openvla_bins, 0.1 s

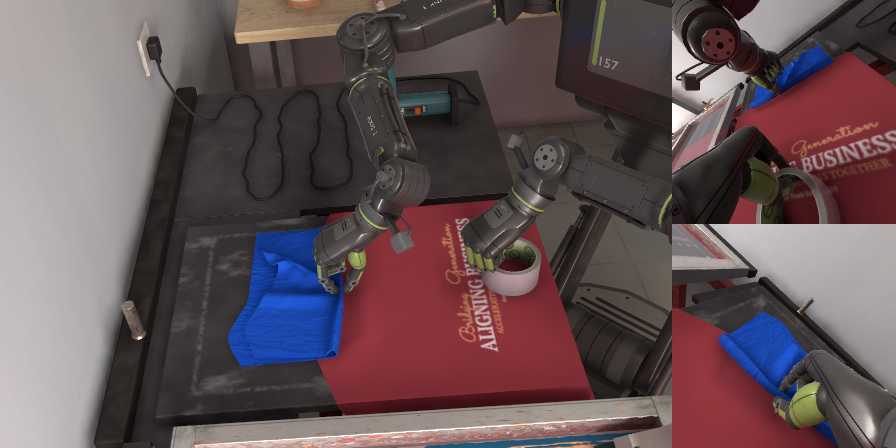R 8 103 1271, 5 74 67, -99 11 -5, 0, tips 16 39 123, 16 57 125, 6 45 62, -10 43 56, -22 41 51. L 242 70 1263, 9 74 67, 95 -26 16, 0, tips 15 -34 124, 17 -52 126, 6 -45 63, -10 -42 56, -22 -41 51. Camera 946, -8 -74 -66

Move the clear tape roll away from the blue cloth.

128 128 128 128 128 128 0 128 126 129 128 128 129 128 128 128 128 128 128 128 128 128 128 128 128 128 128 128 0 126 137 133 126 118 134 128 128 128 128 128 128 128 128 128
